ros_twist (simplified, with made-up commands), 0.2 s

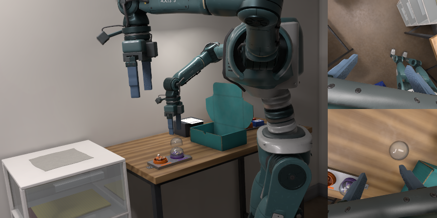R 408 -272 94, 0 0 -100, -22 -97 0, 76. L 347 429 385, 0 0 -100, 0 -100 0, 110. Base. Camera 105 1278 501, 21 -96 -19, -98 -20 -8

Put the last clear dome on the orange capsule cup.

right_twist: {linear: {x: 0.041, y: -0.217, z: -0.038}, angular: {x: -0.03, y: -0.01, z: -0.14}}
right_gripper: {position: 0.076}
left_twist: {linear: {x: 0.000, y: 0.000, z: 0.000}, angular: {x: 0.00, y: 0.00, z: 0.00}}
left_gripper: {position: 0.110}
cmd_vel: {linear: {x: 0.000, y: 0.000}, angular: {z: 0.00}}
